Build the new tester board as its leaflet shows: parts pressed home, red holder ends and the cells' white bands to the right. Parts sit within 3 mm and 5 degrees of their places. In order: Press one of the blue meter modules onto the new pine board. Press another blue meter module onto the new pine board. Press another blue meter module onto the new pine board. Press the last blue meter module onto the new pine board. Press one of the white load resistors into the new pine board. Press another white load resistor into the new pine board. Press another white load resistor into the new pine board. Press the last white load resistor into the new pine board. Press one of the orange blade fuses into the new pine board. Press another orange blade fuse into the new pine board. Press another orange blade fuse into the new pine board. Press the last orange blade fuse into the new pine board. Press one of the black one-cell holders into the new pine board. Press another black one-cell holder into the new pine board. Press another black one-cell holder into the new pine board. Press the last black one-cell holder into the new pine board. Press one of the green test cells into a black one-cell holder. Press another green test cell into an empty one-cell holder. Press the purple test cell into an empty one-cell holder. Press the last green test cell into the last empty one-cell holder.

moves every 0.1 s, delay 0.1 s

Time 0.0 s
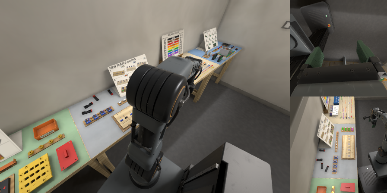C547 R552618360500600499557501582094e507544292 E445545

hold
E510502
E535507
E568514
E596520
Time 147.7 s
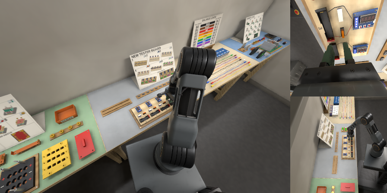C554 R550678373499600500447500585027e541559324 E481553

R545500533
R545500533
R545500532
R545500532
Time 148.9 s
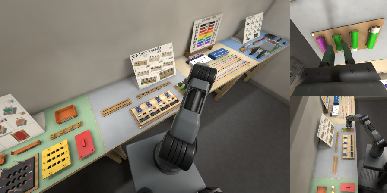C554 R590684403500600500448500585027e561586339 E481553

R500505500
R499509500500499501500
R499509500
R500507501500500500500
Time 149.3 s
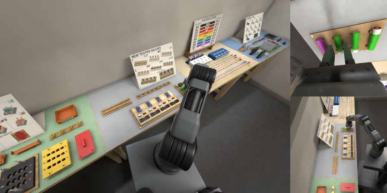C554 R590686403500600500447500585027e561588339 E481553

R500507500
R500507500
R500505500
R500503500
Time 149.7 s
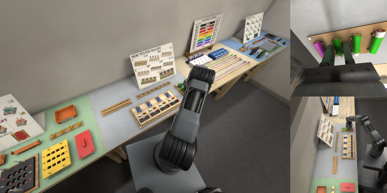C554 R590689403500600500447500585027e562590340 E481553

hold
hold
R500500500500500500473
hold
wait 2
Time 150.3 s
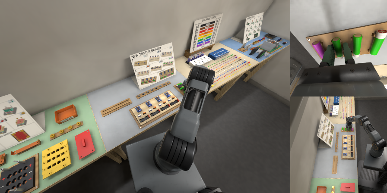C554 R590690403500600500447500585027e562590340 E481553

hold
hold
R500498501
R500490501
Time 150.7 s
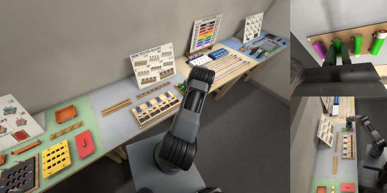C554 R590690403500600500447500585017e562590340 E481553

R498481499
R491474493
R482473487
R470481478
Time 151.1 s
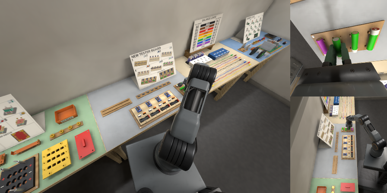C554 R589683402500600500447500585016e560584338 E481553

R460491471
R456498467499500500500
R455500467
R455500467
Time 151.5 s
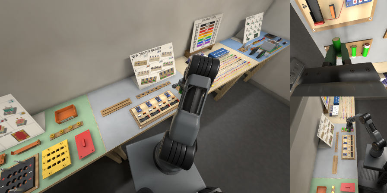C554 R573678390500600500447500585016e552570331 E481553

R454500467
R454501467
R455501467
R455500467
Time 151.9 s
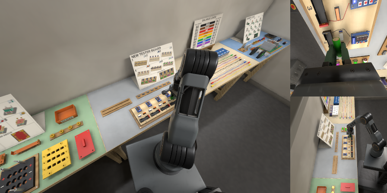C554 R554678376501600500447500585016e542560325 E481553

R455500467
R455500468
R455500468
R454500467
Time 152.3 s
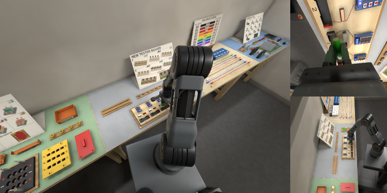C554 R535678362501600500447500585016e533554318 E481553

R454501467
R454501467
R456501468
R461501472
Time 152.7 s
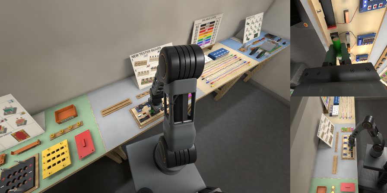C554 R515678347501600500447500585016e523551312 E481553

R469503478
R479506485499500501500
R487507492
R494505497
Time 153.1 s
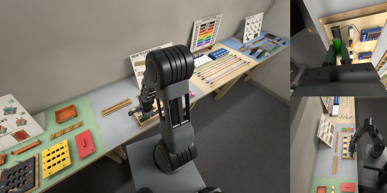C554 R502679337500600500447500585016e515550308 E481553

hold
hold
hold
hold
R500502501
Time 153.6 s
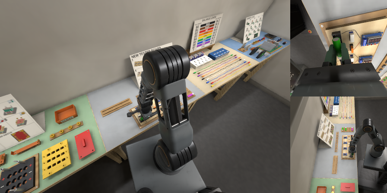C554 R501681336500600500447500585016e514551309 E481553

R500505501
R500507501
R500507500
R500506500
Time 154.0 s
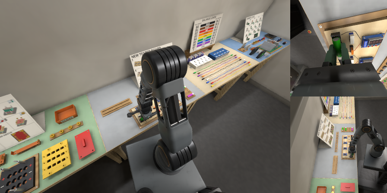C554 R501683336500600500447500585016e513552311 E481553

R500504500
R500503500
R500503500500500500510
R500502500500500500507
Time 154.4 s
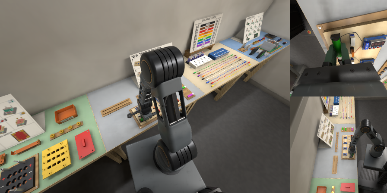C554 R501685336500600500447500585016e512554313 E481553

hold
hold
R500499500
R500493500
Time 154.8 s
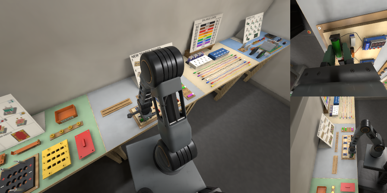C554 R501685336500600500447500585023e512554313 E481553

R500488499
R501490499
hold
R500500501
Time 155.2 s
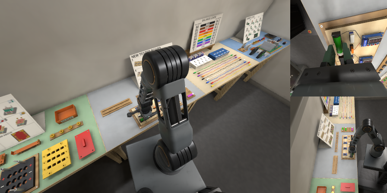C554 R501681336500600500447500585023e514551310 E481553

R499500501500500500483
R500500500
hold
hold
hold
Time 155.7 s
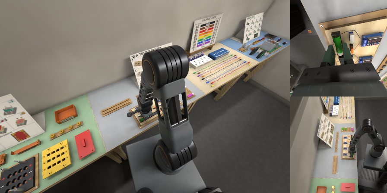C554 R501681336500600500447500585023e514551310 E481553

hold
hold
hold
hold
R500503500
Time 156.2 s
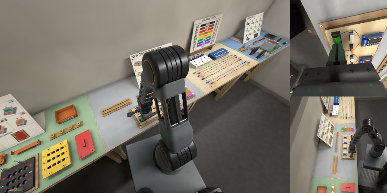C554 R501681336500600500447500585003e514551310 E481553

R500506500
R500508500
R500508500
hold
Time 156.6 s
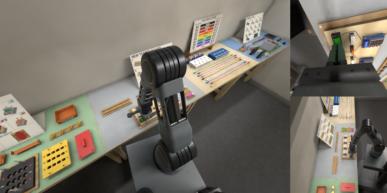C554 R501683336500600500447500585003e513553311 E481553

R500503500500500500505
R500500500
R500498500
R500497500
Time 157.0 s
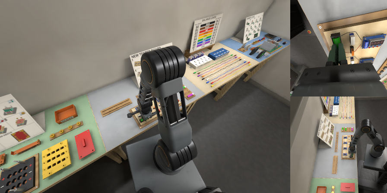C554 R501683336500600500447500585007e513553312 E481553

hold
hold
hold
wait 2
R502492502500500500521
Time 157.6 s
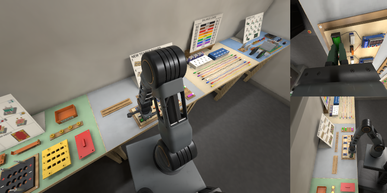C554 R501683336500600500447500585007e513552311 E481553

R506486505
R516488513
R526495524
R535499532
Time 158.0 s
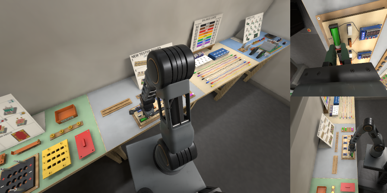C554 R505678341500600500447500585020e517550309 E481553

R540500536
R541500537
R541500537
R541500537
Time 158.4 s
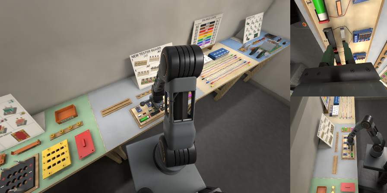C554 R522678356499600499447500585028e525553315 E481553

R542500538
R542500538
R541500537
R541500537
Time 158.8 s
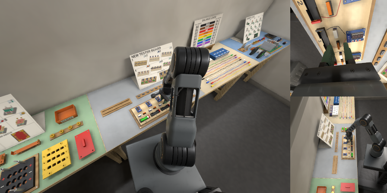C554 R539678372499600499447500585028e534558323 E481553

R541500538
R541500538
R541500537
R541500537
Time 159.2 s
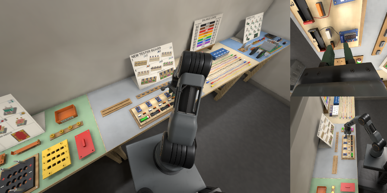C554 R557678388499600499447501585028e543566330 E481553

R540500537
R540500537
R539502536
R533507530501500500500
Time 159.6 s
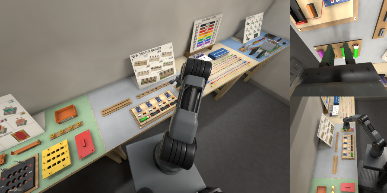C554 R575679405500600499447501585028e552578338 E481553

R525513523
R514515514
R505515506
R501509502501500499500
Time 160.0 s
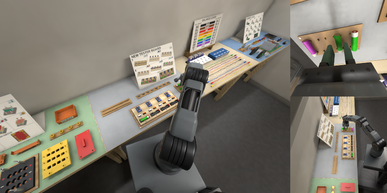C554 R584684413499600499447500585028e557593343 E481553

hold
hold
hold
R500505500
R500510500
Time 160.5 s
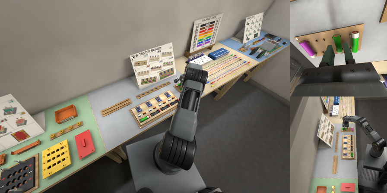C554 R584685413500600500447500585028e558594344 E481553

R500510500
R500508501
R500505501
R500503500
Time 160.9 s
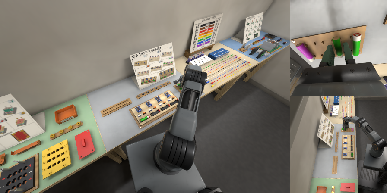C554 R584689413500600500447500585028e558597344 E481553

hold
hold
R500500500500500500471
hold
hold
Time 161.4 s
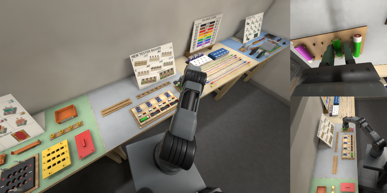C554 R584690413500600500447500585028e558597344 E481553

hold
hold
hold
R499499501
R499491500
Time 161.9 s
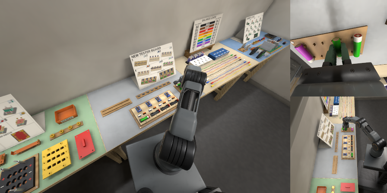C554 R584690413500600500447500585017e558597344 E481553

R498480499
R493473493
R485473485
R475481475
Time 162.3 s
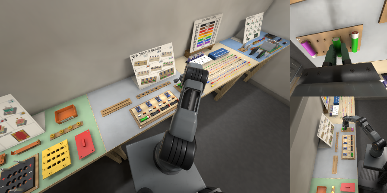C554 R583683412500600500447500585016e557591342 E481553

R468491468
R466497465
R465499465
R464500464
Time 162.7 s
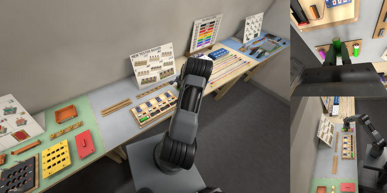C554 R570678399500600501447500585016e550574336 E481553

R464501464
R465501465
R465500465
R464500465
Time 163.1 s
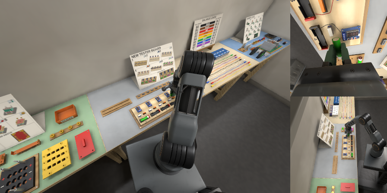C554 R555678384500600501447500585016e543564328 E481553

R464500464499500500500
R465500465
R465500465
R465501465
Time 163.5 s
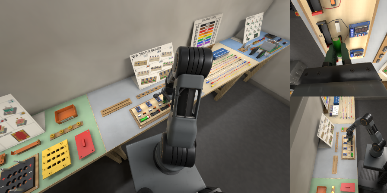C554 R540678368501600500447500585016e535557321 E481553

R465501465
R469502469
R474503474
R482506483
